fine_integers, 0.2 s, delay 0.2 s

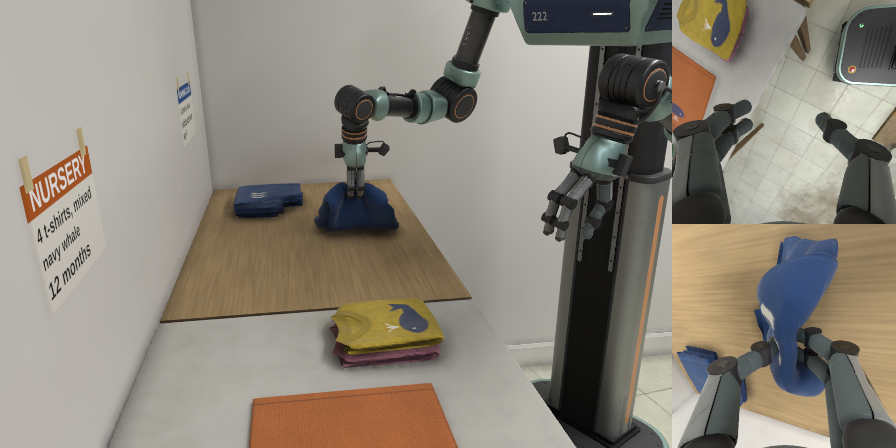R 377 -396 117, -15 -27 -95, 47 83 -30, 3, tips 0 -10 143, 12 11 145, -12 10 145. L 397 219 194, 26 -14 -96, -97 1 -26, 71, tips 0 45 146, 12 -43 146, -12 -44 147. Base. Camera 1173 711 518, -52 -78 -33, -82 57 -4
37670,-39623,11739,-7747,-29311,4576,316,0,-995,14306,1151,1065,14533,-1151,998,14506,39745,21950,19401,-21097,21661,-4300,7101,0,4467,14567,1151,-4325,14644,-1152,-4363,14656,0,0,0

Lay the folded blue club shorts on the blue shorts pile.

37446,-40080,12717,-7778,-29439,4179,0,0,1175,13032,1151,-763,13691,-1152,-865,13617,39730,21967,19403,-21099,21660,-4308,7149,0,4517,14567,1151,-4361,14645,-1151,-4362,14657,-3,-20,0
